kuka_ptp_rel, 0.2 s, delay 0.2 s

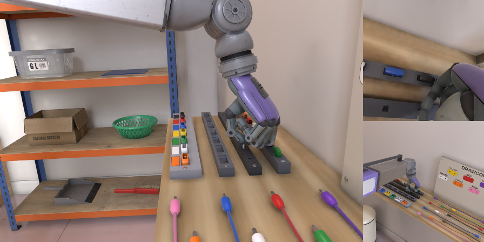R joints -21 78 241 -10 -67 39, 734 259 16, -38 8 -92, 89 -25 -39, 0, tips 18 40 104, 20 53 102, 7 34 77, -8 30 69, -17 31 62. Torso joints 697. Base. Camera 740 -242 212, -22 94 -28, 98 21 -5

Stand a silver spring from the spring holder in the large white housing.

; hold
